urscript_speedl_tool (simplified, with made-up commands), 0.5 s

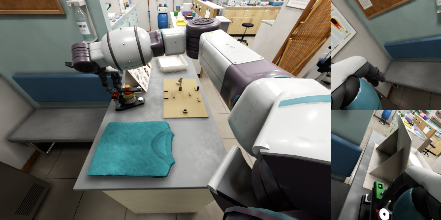R -292 423 591, 1 100 0, 27 -1 96, 33, tips 22 31 153, 33 84 155, 9 84 155. L -563 103 207, 0 100 0, 73 1 -68, 119, tips 22 14 152, 30 -130 154, 6 -130 154. Base. Head -47 45. Camera 570, 0 71 70, 100 0 0

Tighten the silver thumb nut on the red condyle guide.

right: speedl(in_tool([-0.001, 0.000, 0.000, 0.00, 0.00, -1.42]), a=5)
right: rq_move(185)
right: set_thumb([0.000, 0.000, 0.000])
right: set_index([0.000, 0.000, 0.000])
right: set_middle([0.000, 0.000, 0.000])
left: speedl(in_tool([0.000, 0.000, 0.000, 0.00, 0.00, 0.00]), a=5)
left: rq_move(0)
left: set_thumb([0.000, 0.000, 0.000])
left: set_index([0.000, 0.000, 0.000])
left: set_middle([0.000, 0.000, 0.000])
set_base([0.000, 0.000, 0.000])
set_head([0.00, 0.00])
